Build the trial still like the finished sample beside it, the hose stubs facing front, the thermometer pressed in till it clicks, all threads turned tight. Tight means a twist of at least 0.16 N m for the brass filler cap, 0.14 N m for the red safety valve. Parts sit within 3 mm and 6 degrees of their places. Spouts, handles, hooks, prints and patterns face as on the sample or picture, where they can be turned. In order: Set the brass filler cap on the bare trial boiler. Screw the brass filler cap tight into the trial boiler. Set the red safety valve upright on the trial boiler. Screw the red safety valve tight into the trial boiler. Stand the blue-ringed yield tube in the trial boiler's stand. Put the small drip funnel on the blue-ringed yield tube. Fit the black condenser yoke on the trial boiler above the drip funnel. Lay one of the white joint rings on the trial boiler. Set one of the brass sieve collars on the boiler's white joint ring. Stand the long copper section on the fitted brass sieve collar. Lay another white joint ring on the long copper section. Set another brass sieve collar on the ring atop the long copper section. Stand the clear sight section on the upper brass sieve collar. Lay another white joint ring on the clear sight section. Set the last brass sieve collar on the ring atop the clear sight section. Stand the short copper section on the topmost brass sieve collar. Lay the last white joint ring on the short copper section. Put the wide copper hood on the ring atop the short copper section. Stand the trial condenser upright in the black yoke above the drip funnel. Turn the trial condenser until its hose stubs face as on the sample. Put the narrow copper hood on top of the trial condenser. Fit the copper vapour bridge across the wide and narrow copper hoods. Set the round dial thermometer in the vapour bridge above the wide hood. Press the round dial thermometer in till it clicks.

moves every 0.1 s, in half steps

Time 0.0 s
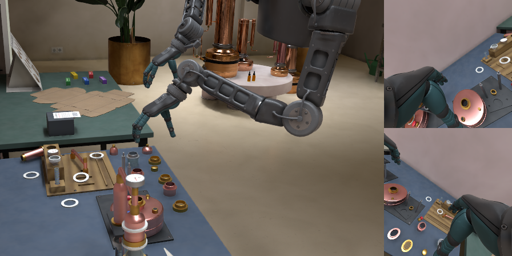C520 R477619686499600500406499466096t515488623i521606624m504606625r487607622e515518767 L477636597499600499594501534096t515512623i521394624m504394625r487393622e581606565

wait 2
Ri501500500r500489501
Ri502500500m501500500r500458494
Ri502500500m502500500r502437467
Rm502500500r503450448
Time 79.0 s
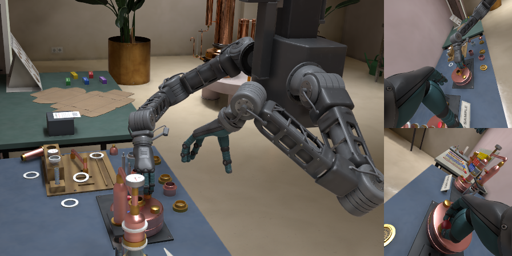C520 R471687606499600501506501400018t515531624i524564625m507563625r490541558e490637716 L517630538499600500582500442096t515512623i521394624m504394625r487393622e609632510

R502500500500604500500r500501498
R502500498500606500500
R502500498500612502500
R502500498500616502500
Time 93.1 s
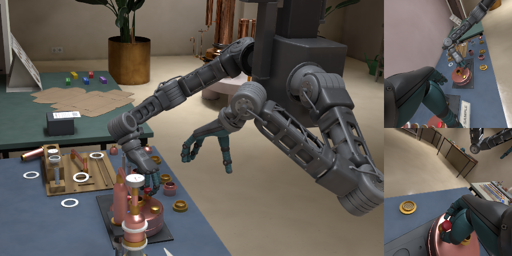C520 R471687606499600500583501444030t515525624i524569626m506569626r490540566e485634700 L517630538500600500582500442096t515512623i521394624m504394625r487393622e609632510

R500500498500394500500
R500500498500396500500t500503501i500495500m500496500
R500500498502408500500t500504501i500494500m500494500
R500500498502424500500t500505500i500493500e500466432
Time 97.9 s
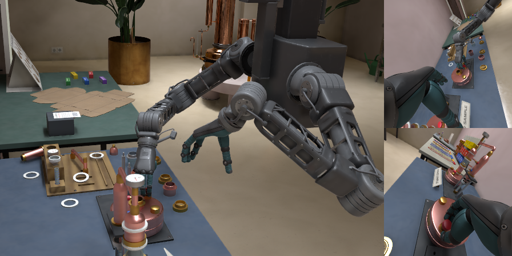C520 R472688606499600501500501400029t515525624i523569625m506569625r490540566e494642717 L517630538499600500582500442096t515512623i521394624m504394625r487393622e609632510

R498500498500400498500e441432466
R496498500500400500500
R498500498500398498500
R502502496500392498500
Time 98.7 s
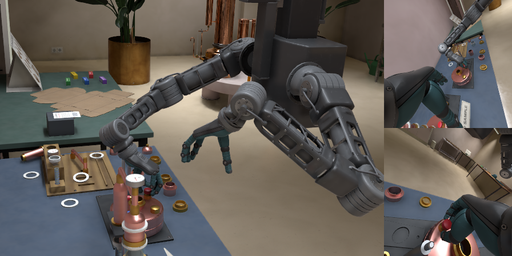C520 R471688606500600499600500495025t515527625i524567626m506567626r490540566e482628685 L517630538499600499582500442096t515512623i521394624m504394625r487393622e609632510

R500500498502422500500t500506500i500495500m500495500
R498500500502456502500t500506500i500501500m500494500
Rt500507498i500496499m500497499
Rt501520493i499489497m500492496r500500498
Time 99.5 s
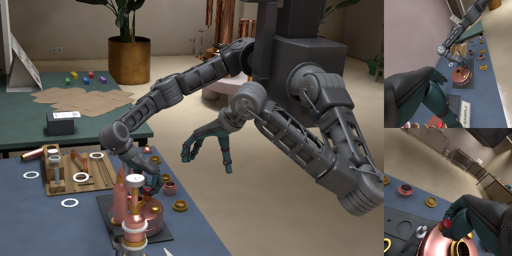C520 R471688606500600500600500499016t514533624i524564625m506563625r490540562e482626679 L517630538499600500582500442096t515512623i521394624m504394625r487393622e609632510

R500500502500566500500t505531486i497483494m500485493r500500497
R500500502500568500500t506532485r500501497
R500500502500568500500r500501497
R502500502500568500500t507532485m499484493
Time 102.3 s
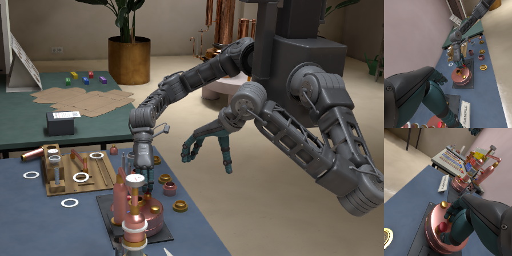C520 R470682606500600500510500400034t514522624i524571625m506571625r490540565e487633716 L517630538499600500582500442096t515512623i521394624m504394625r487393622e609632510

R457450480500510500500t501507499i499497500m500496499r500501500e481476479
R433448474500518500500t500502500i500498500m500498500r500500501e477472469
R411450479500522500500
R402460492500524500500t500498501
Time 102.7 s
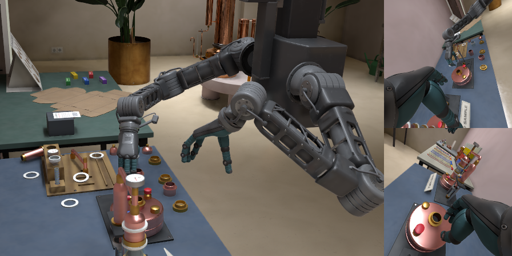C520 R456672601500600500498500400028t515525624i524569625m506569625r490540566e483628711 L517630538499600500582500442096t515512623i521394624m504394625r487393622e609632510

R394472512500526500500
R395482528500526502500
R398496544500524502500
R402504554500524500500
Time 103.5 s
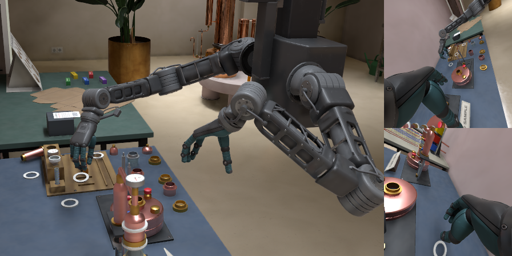C520 R417674621500600500466500406029t515525625i524569625m506569625r490540566e481624712 L517630538499600500582500442096t515512623i521394624m504394625r487393622e609632510

R418530569500518500500
R419532571502516502500
R421534571502514500500
R420532569500514500500
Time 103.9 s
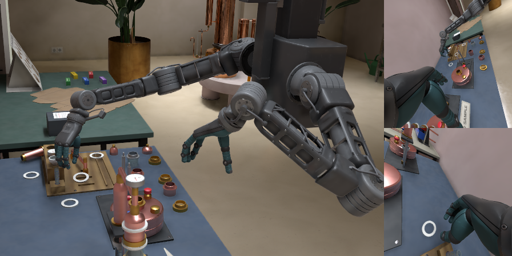C520 R400680636501600500456501410029t515525625i524569625m506569625r490540566e481623711 L517630538499600500582500442096t515512623i521394624m504394625r487393622e609632510

R422526563500514502500
R432522555500512502500
R451516540500508502500
R469512527500506500500
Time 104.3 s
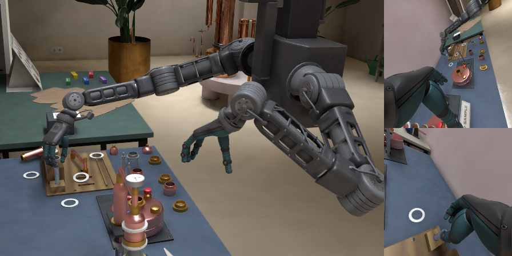C520 R388684646500600500450500414029t515525625i524569625m506569625r490540566e479622703 L517630538499600500582500442096t515512623i521394624m504394625r487393622e609632510

R485506515
hold
hold
hold
R500506500
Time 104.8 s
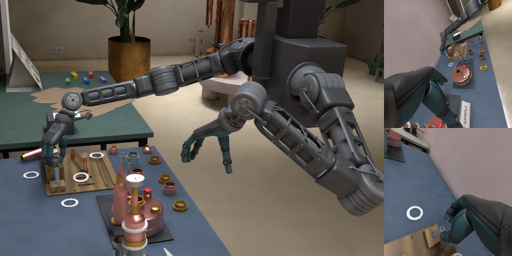C520 R387685647500600500449500414029t515525625i524569625m506569625r490540566e478621701 L517630538499600500582500442096t515512623i521394624m504394625r487393622e609632510

R500514502
R500526500
R500534500t500501500
R502530500t500506499i499498500m500497499r500500499
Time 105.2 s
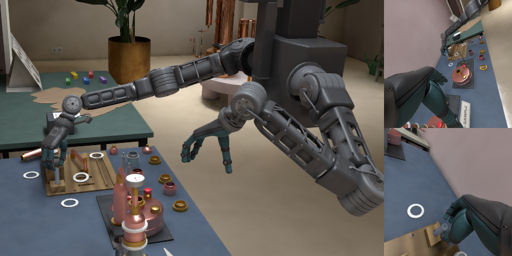C520 R387690647500600500449500414029t515525625i524569625m506569625r490540566e479622698 L517630538499600500582500442096t515512623i521394624m504394625r487393622e609632510

R500520502t500503500i500497500m500497500
R500510500t500504499m500498499
Rt500499500i501500500m500501500
Ri499500500m500500501r500500501
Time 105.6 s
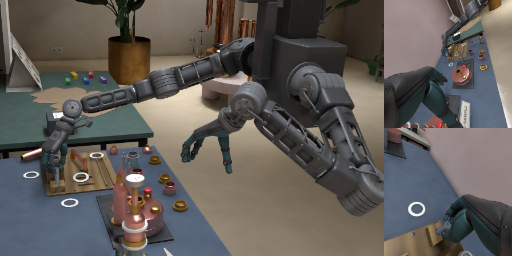C520 R387692647500600500449500414022t515529624i524566625m506566625r490540566e479623696 L517630538499600500582500442096t515512623i521394624m504394625r487393622e609632510

Rt500503501i500495500m500496501
Ri500495500
Rt500505500i500495500m500494499
Rt500506500i500495500m500494500
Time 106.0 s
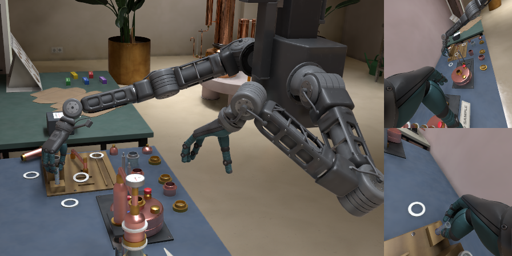C520 R387692647500600500449500414015t515532625i524562625m506562625r490540566e479623696 L517630538499600500582500442096t515512623i521394624m504394625r487393622e609632510

Rt500505500i500495500m500495500
Rt500503500i500495500m500498500
Rt500503499i500499500m500498499
Rt500508497i499498499m500496498r500500498
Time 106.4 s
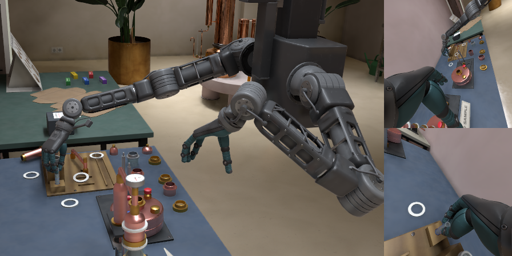C520 R387692647500600500449500414010t515534625i524558626m506559626r490540566e479623696 L517630538499600500582500442096t515512623i521394624m504394625r487393622e609632510

Rt501513496i499496498m500494498r500500497
Ri499495498r500500497
Ri499494498r500500497
Rm499494497r500500497
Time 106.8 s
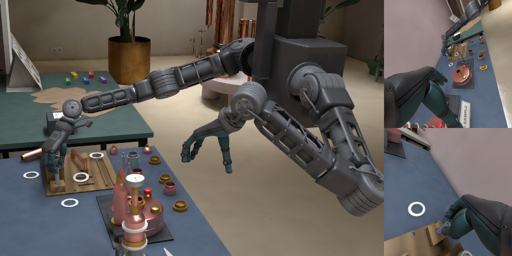C520 R387692647500600500449500414008t515535625i524558626m507559626r490540562e479623696 L517630538499600500582500442096t515512623i521394624m504394625r487393622e609632510

Rr500500497
hold
R500498500r500501497
R500490500
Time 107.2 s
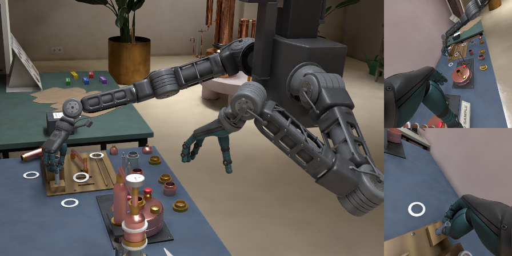C520 R387692647500600500449500414008t515535625i524558625m506558625r490541559e479623696 L517630538499600500582500442096t515512623i521394624m504394625r487393622e609632510

R500480500
R500468502r500501498
R500458500
R498460500
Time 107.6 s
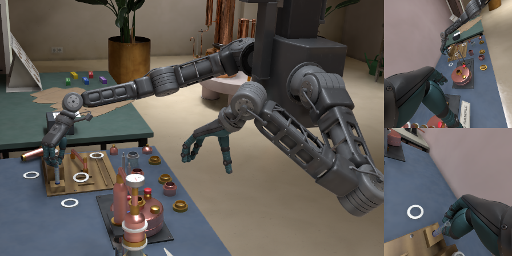C520 R387685648500600500449500414008t515535625i524558625m506558625r490542557e479622701 L517630538499600500582500442096t515512623i521394624m504394625r487393622e609632510

R500470500r500501499
R500486500
hold
hold
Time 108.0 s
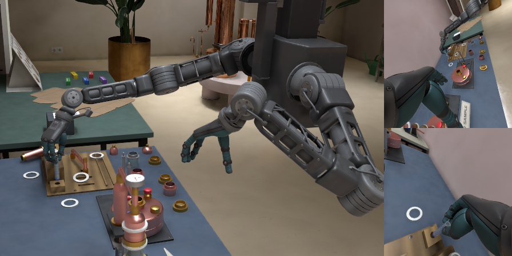C520 R387682648500600500449500414008t515535625i524558625m506558625r490543556e478621703 L517630538499600500582500442096t515512623i521394624m504394625r487393622e609632510

hold
R508494496e501494518
R522488489e505500536
R541480480
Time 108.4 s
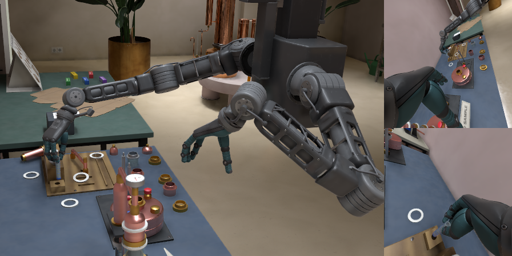C520 R389681646500600500449500414008t515535625i524558625m506558625r490543556e479620706 L517630538499600500582500442096t515512623i521394624m504394625r487393622e609632510

R561476466500500500500
R576472451
R584474441t500512496i498494498
R588478437498500500500
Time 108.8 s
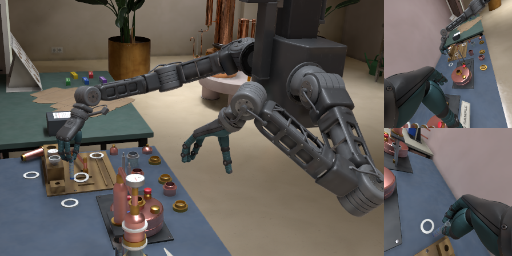C520 R405675636499600500449500414008t515535625i524558625m506558625r490543556e482622717 L517630538499600500582500442096t515512623i521394624m504394625r487393622e609632510

R590486439
R592496441
R592502445e509506514
R596510450
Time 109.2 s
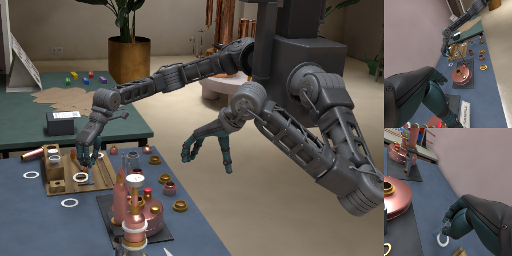C520 R424675624499600500449499414008t515536624i523558625m506558625r490543556e484624721 L517630538499600500582500442096t515512623i521394624m504394625r487393622e609632510

R599518462498498500500
R597528484
R590532509
R579530529
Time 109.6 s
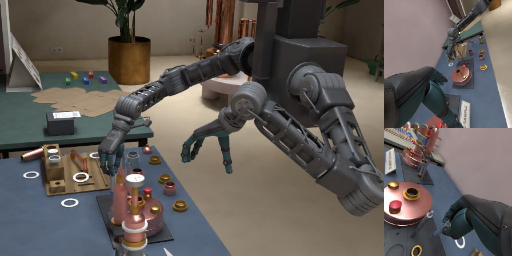C520 R443680622498600499449498414008t515536624i523558625m506558625r490543556e488628726 L517630538499600500582500442096t515512623i521394624m504394625r487393622e609632510

R564526542
R543518540
R525512529
R511504514
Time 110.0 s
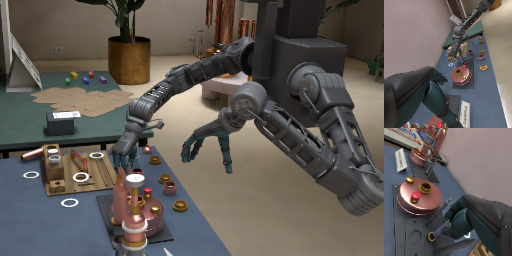C520 R451684629498600499449498414008t515536624i523558625m506558625r490543556e493628735 L517630538499600500582500442096t515512623i521394624m504394625r487393622e609632510

hold
hold
hold
R498510500
R498518500498500500500
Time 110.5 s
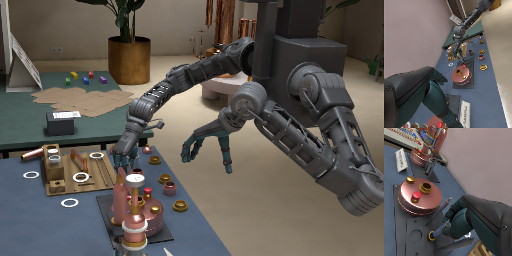C520 R451684629499600499449498414008t515536624i523558625m506558625r490543556e493628736 L517630538499600500582500442096t515512623i521394624m504394625r487393622e609632510

R500520500
R502518500
R500518500
R500518500
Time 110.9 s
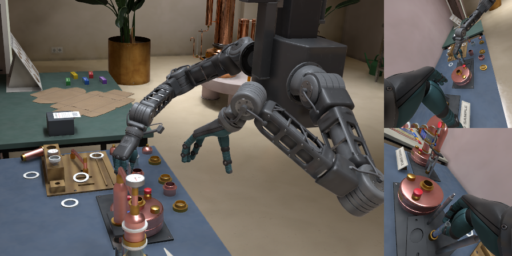C520 R451688629499600498449497414008t515536624i523558625m506558625r490543556e494630736 L517630538499600500582500442096t515512623i521394624m504394625r487393622e609632510

R500518500
R500518500
R500518500
R500514500e498498500
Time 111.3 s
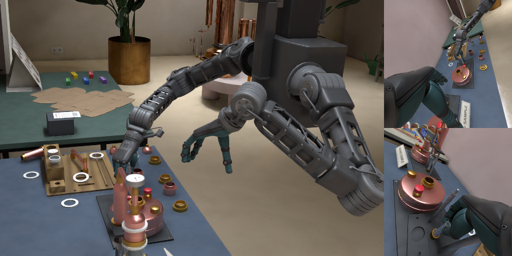C520 R451692629499600498449498414008t515536624i523558625m506558625r490543556e495631735 L517630538499600500582500442096t515512623i521394624m504394625r487393622e609632510

R500508500
hold
hold
hold
Rt500506498i500496499m500497499
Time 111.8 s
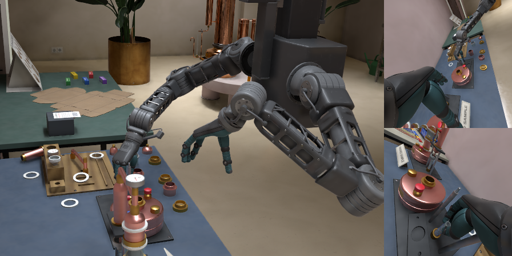C520 R451692629499600498449497414008t515535624i524558625m506558625r490543556e494630735 L517630538499600500582500442096t515512623i521394624m504394625r487393622e609632510

Rt500501500i500500501m500499500
Rt500498500i500502500m500502500
Rt500496500i499505500m500504500
Rt500492499i500508499m500508499r500499502
Rm500507500r500499505
